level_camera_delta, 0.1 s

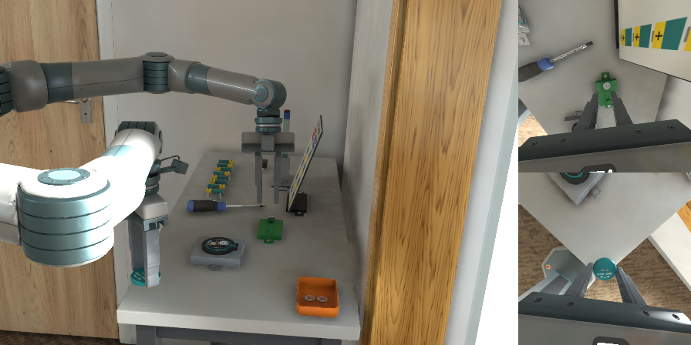R -201 554 942, 0 100 0, 55 0 -83, 55. L 37 548 1301, 2 96 -27, 100 -4 -5, 30. Base. Camera 623, 1 35 94, 100 -3 0

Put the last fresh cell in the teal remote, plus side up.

R500500500500500500490 L507517512495487504500 B500500500
